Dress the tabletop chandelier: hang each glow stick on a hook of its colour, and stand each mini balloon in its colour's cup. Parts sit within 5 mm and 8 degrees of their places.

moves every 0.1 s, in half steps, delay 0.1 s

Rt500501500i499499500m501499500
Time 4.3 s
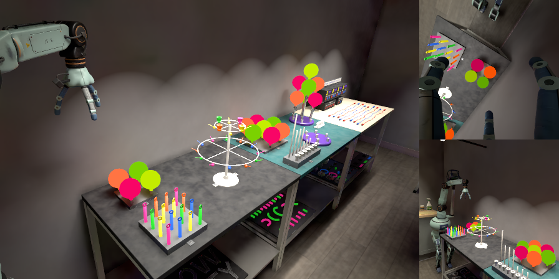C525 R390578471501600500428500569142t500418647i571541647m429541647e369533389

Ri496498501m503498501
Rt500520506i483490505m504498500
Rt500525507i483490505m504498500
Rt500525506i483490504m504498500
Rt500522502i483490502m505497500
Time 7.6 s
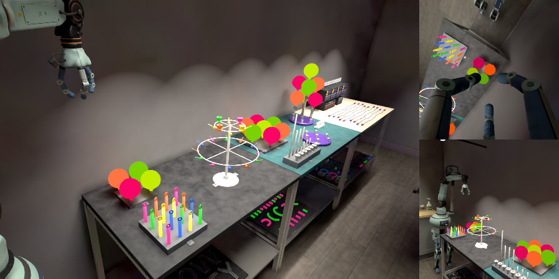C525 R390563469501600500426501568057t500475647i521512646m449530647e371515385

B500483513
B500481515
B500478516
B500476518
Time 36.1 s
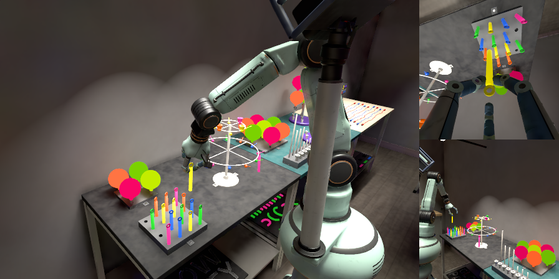C525 R487621459480592533402480496041t500486647i513507647m451528647e569518444

R605462571501476498500
R599468581500476500500
R593474589498474499500
R587478595501472498500
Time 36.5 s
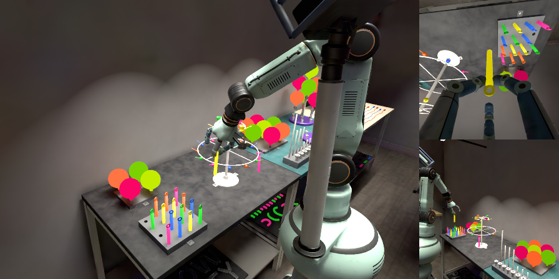C525 R513613477473592527405479475041t500486647i513507647m451528647e603512444

R581482600501472498500
R575488603501472498500
R571492608501472498500
R568494612503472500500
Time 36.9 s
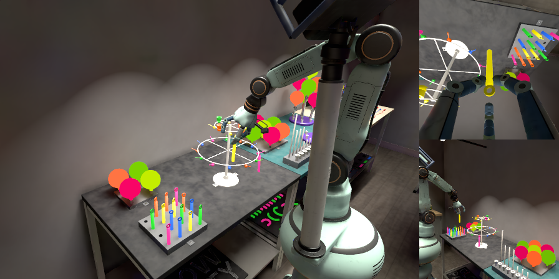C525 R528610496468592521412479457041t500486647i513507647m451528647e609512436

R568496618503470500500
R565498621501470498500
R563502621501470498500
R558506623501470498500
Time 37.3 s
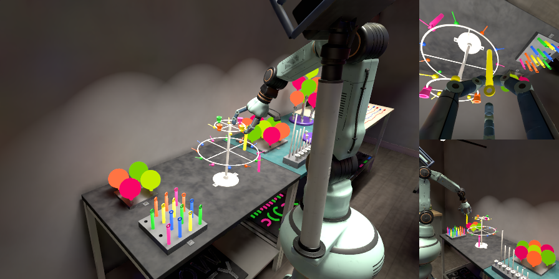C525 R544609523463592512426479436041t500486647i513507647m451528647e595512444

R555506620501470498500
R551510616501470498500
R544518606500472500500
R525532576500482500500
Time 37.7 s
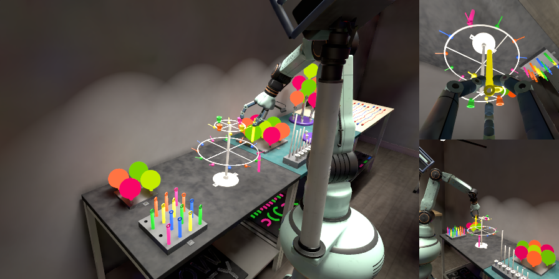C525 R555611548462592503443479421041t500486647i513507647m451528647e591517468

R506544542503490500500
R494544516
R492536504
R494522500
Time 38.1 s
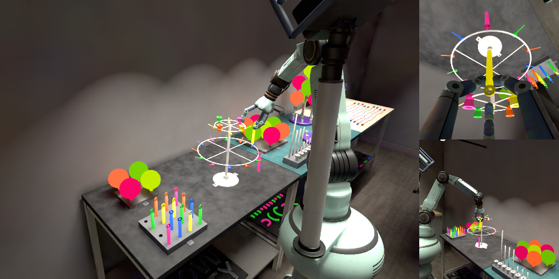C525 R555619554461592502447479418041t500486647i513507647m451528647e590520476

hold
hold
hold
hold
R496502499500506500500
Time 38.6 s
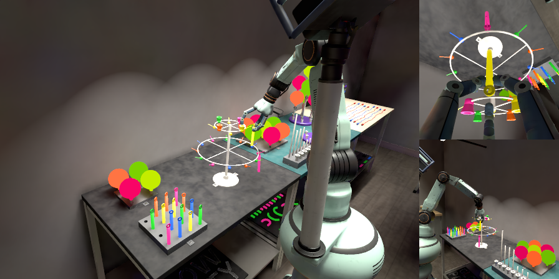C525 R555621554461592502447480418041t500486647i513507647m451528647e589521477

R491504498501512498500
R486506498501510498500
R480508499500506500500
R474514499
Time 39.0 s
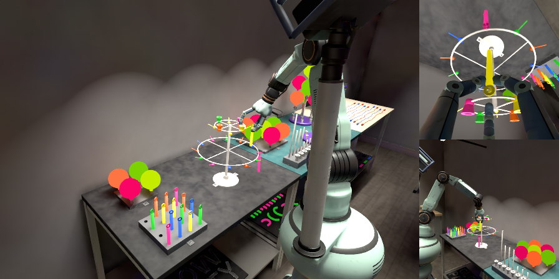C525 R552622553462592505441481421041t500486647i513507647m451528647e588520477

R473516498
R477514499
R484510500
R492504501
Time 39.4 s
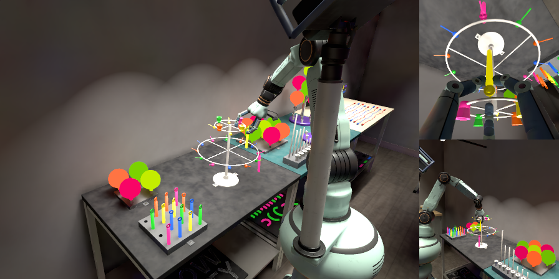C525 R548625553462592505441480422041t500486647i513507647m451528647e587521478

hold
hold
Rt500497499i503501500
hold
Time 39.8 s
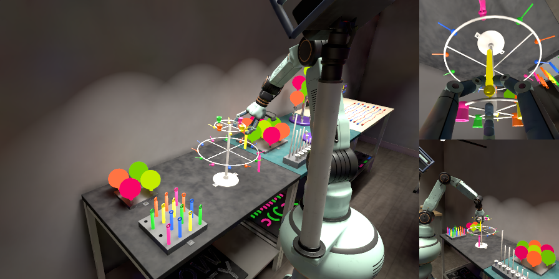C525 R546625553462592505441480422041t500486647i513507647m451528647e586521478

Rt500497499i503502500
Rt500497499i502502500
Rt500497499i502502499
Rt500495500i502502499
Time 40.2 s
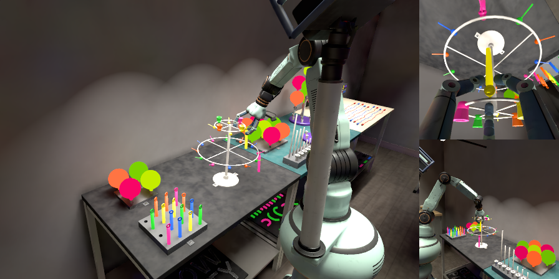C525 R547625553462592505441480422046t500482646i516509647m451528647e586521478

Rt500494501i502502500
Rt500495501i504502500
hold
hold
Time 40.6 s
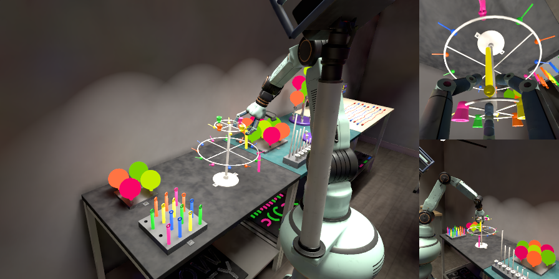C525 R547625553462592505441480422052t500476646i519511647m451528647e586521478

hold
R500488500
R500470500
R498446499
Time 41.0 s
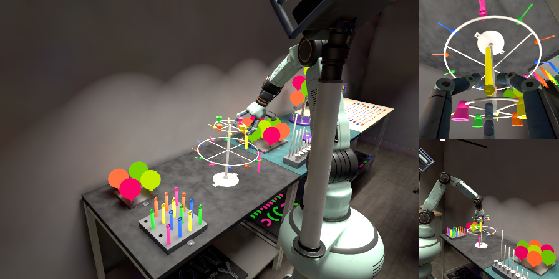C525 R547624553462592505441480422054t500475646i521512646m451528647e586521478

R495426493
R488420477500504500500
R477428457498508499500
R461452425498514496500
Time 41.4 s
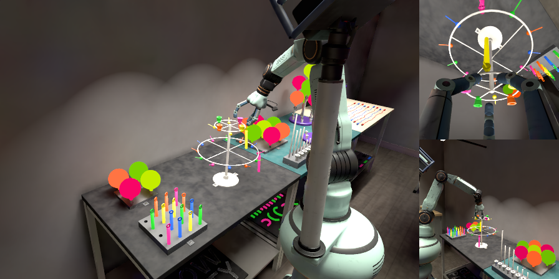C525 R545608550463592507439481423054t500475646i521512646m451528647e588517466

R451484403498518496500
R444510393500518497500
R444528393498518496500
R443538394497518497500
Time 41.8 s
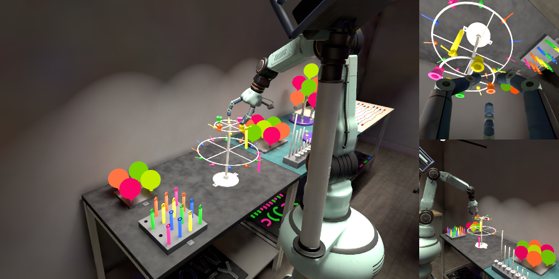C525 R533606529467594511429483432054t500475646i521512646m451528647e592513450

R443542397497518497500
R442542398497518497500
R439544396497518497500
R438546400497518497500
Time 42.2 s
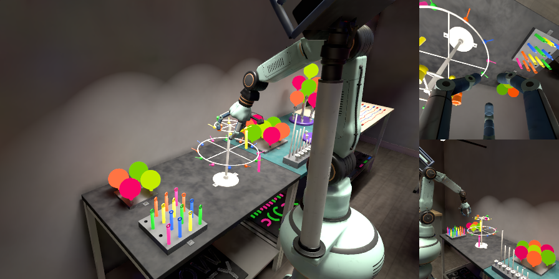C525 R522614509470594514420484442054t500475646i521512646m451528647e594512446

R436548402497518497500
R435550403497518497500
R432552403496518499500
R433554406494516498500
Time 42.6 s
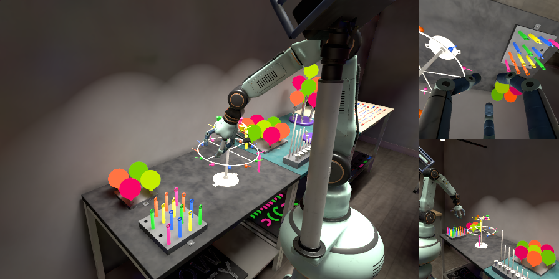C525 R508624487475595518413486453054t500475646i521512646m451528647e588513449

R433556409495516496500
R432558411497516497500
R429560411496516499500
R429560414496516499500
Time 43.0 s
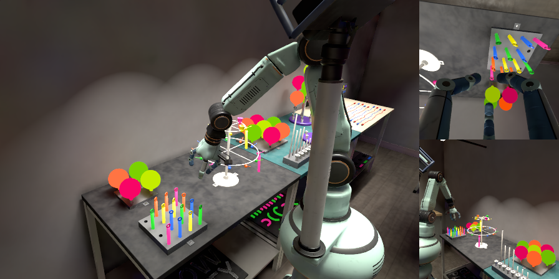C525 R491638464479596519407487466054t500475646i521512646m451528647e565519448

R429562416497516497500
R428564415497516497500
R427564420497514500500
R434568429497512500500
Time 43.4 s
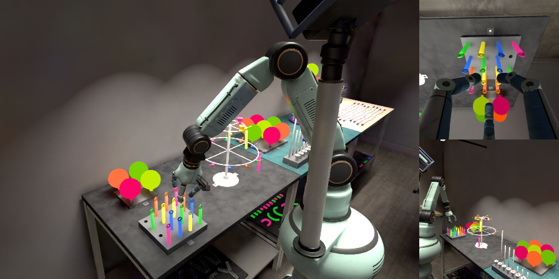C525 R475651445484597519403488478054t500475646i521512646m451528647e544531441

R445572441497510500500
R466570466498506499500
R488564490
R497552500499502502500
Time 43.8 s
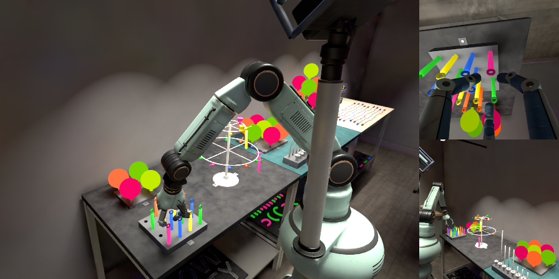C525 R466665435486597519402489484054t500475646i521512646m451528647e533541436

R500536503
R502518501
hold
hold
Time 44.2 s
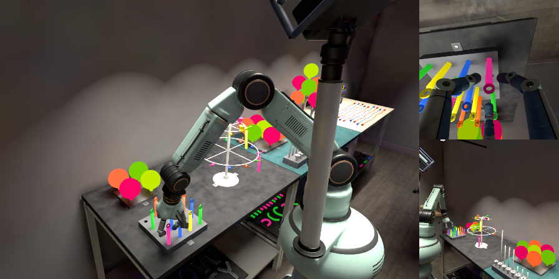C525 R465673435485597519402488484054t500475646i521512646m451528647e529545435

R499500502t500503501i497499501m497502500
hold
Rt500503501
Rt500504501i498498501
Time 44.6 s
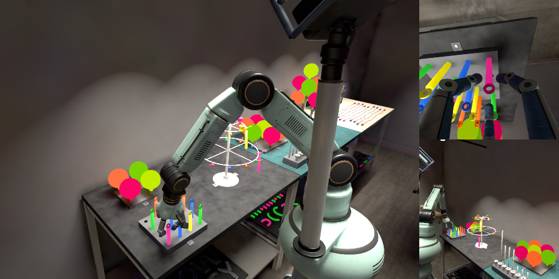C525 R465673435485597519402488484053t500478647i519511647m449530647e529545435

Rt500504500i498498500
Rt500505499i497498500
Rt500506499i496498500
Ri496498499
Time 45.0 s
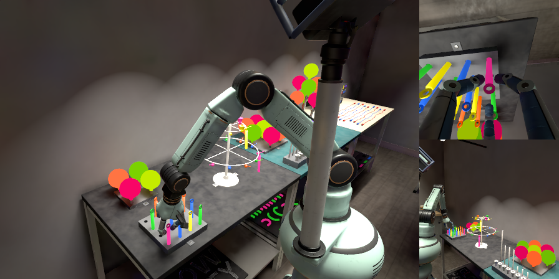C525 R465673435485597519402488484047t500484647i516509648m449530647e529545435

Ri496498499
Ri496498499
Rt500501499i495497498
Rt500502498i495496498
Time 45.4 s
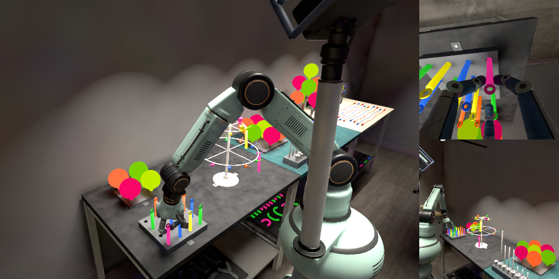C525 R465673435485597519402488484044t500486647i513508648m449530647e529545435

R500498500t500503498i495495497
R500484500
R500466500t500504498i496495497
R500434503500502500500t500504499i497494497
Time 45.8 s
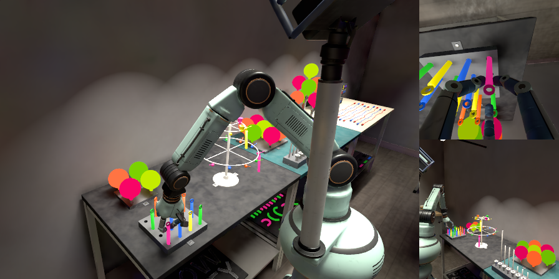C525 R465670435485597519402488485043t500486646i512508647m449530647e529545435

R502406507500506500500
R508390525500514500500
R512390547500528500500
R522412576500546500500
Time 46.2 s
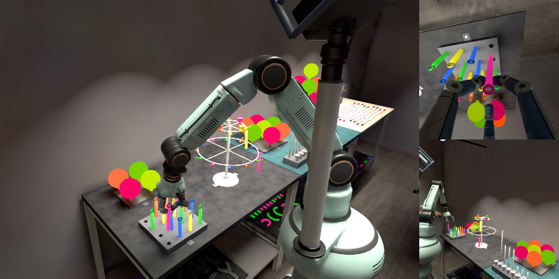C525 R467646441487597520401487496043t500486647i512507647m449530647e542532439

R531444602501560498500
R540472617501566498500
R549490625500564500500
R554504625500558500500
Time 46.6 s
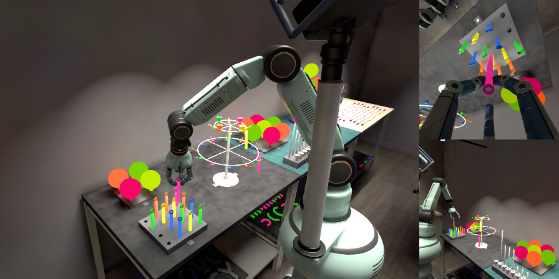C525 R476639465497597524410487542043t500486647i512507647m449530647e549528448

R558510623501556498500
R558514620501552498500
R560516618503548500500
R561520617503544500500
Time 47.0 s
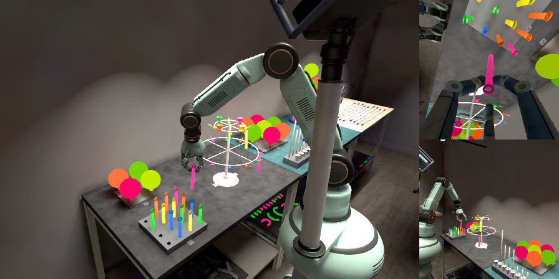C525 R488641488506597523430488571043t500486647i512507647m449530647e551528456

R559526613501542498500
R545538586501530498500
R531550560503518500500
R515546531503508500500
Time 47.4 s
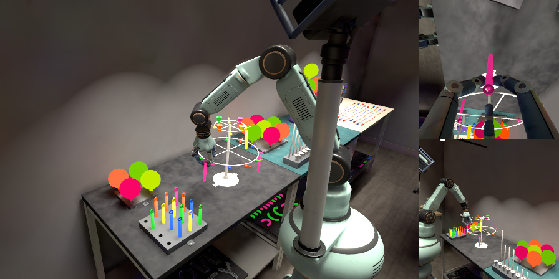C525 R501650511512597521453487587043t500486647i512507647m449530647e551531469

R508536512
R505520504
R502506501
hold
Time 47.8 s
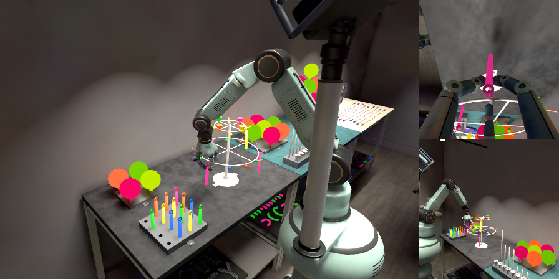C525 R502654513513597521454487588043t500486647i512507647m449530647e549534471

hold
R500502503497496497500
R504506508493494496500
R506508515493494496500
R509510518495496496500
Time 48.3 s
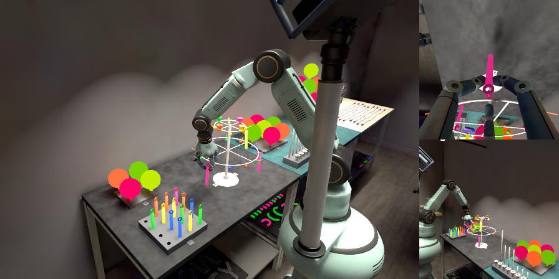C525 R502655514514597518451491587043t500486647i512507647m449530647e549535473

R513514522
R513516524
R512512520
R508510515
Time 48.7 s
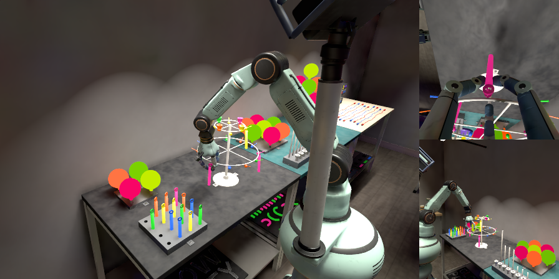C525 R505658518515597517450493586043t500486647i512507647m449530647e548536475

R506506508
hold
hold
hold
